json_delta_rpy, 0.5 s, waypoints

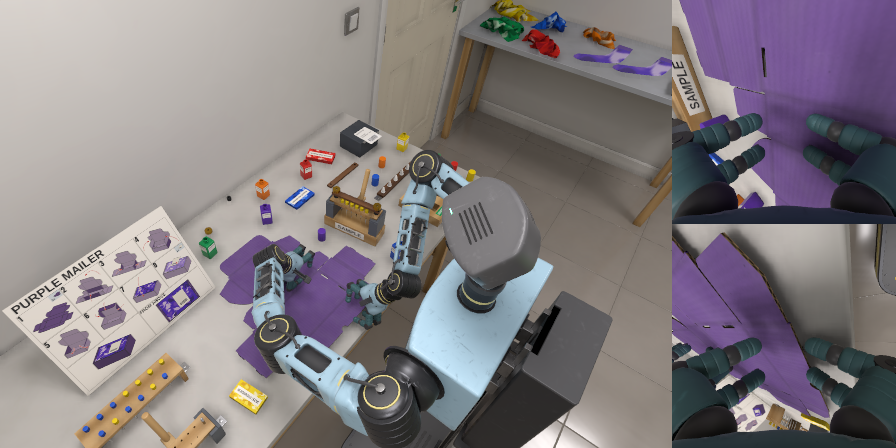R 343 -67 15, 52 21 -83, -83 39 -41, 37, tips 19 -27 112, 19 26 111, -19 31 115, -19 -27 112. L 551 -73 15, 1 -56 -83, 0 83 -56, 38, tips 19 27 112, 19 -27 112, -19 -27 112, -19 27 112. Base. Camera 3 480 1117, 40 -53 -75, -78 -62 2

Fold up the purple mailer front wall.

{"right": {"position": {"x": 18.6, "y": 16.3, "z": 9.9}, "rotation": {"roll": -16.8, "pitch": -0.7, "yaw": 34.6}, "grip": 0.35, "thumb": {"thumb_x": 0.0, "thumb_y": -0.2, "thumb_z": 0.0}, "index": {"index_x": 0.0, "index_y": 1.7, "index_z": 0.4}, "middle": {"middle_x": 0.0, "middle_y": -6.1, "middle_z": -5.7}, "ring": {"ring_x": 0.0, "ring_y": -0.6, "ring_z": -0.5}}, "left": {"position": {"x": -1.9, "y": -0.5, "z": -9.3}, "rotation": {"roll": -1.0, "pitch": 0.3, "yaw": 0.2}, "grip": 0.39, "thumb": {"thumb_x": 0.0, "thumb_y": 10.9, "thumb_z": 3.8}, "index": {"index_x": 0.0, "index_y": -0.3, "index_z": 0.1}, "middle": {"middle_x": 0.0, "middle_y": -0.3, "middle_z": 0.1}, "ring": {"ring_x": 0.0, "ring_y": 10.6, "ring_z": 3.8}}, "base": {"forward": 0.0, "left": 0.1, "turn_left": 0.0}}
